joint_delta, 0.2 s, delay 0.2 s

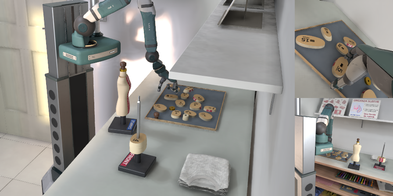R joints -40 49 124 -25 9, 399 309 45, -12 2 -99, 84 54 -9, 59, tips 15 -4 124, 15 97 125, 6 43 75. Torso joints 730. Base. Camera 1542 -1178 861, -60 68 -42, 74 67 3

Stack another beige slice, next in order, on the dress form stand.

R512520503417515501t500500500i500500500m500500499 B500500500
